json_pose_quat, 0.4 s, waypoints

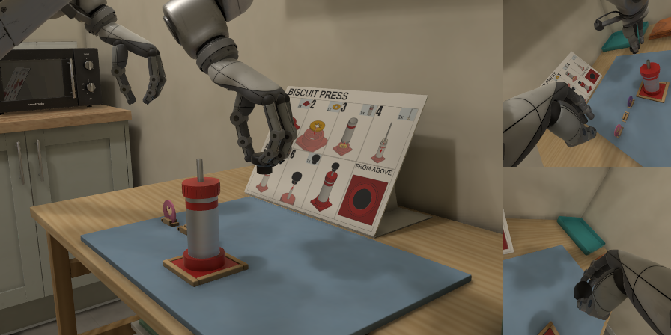R 609 -72 207, 1 -1 -100, 39 -92 1, 29, tips 15 28 134, 27 74 135, 7 74 136, -11 68 131. L 561 277 275, 0 0 -100, -87 50 0, 14, tips 16 -35 134, 25 -66 135, 7 -66 135, -11 -66 131. Camera 158 -695 365, 55 80 -23, 82 -57 -2
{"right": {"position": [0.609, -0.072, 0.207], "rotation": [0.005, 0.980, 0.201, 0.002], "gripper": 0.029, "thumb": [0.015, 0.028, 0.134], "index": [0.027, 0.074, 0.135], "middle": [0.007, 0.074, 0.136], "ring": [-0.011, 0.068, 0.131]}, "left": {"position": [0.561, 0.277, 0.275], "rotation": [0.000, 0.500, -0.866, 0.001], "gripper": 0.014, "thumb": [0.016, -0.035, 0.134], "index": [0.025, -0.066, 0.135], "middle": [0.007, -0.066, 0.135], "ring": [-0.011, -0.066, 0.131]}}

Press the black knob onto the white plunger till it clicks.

{"right": {"position": [0.553, -0.009, 0.242], "rotation": [0.002, 0.970, 0.244, -0.002], "gripper": 0.014, "thumb": [0.020, 0.072, 0.114], "index": [0.022, 0.047, 0.125], "middle": [0.006, 0.056, 0.129]}, "left": {"gripper": 0.015, "middle": [0.007, -0.065, 0.135], "ring": [-0.011, -0.067, 0.131]}}
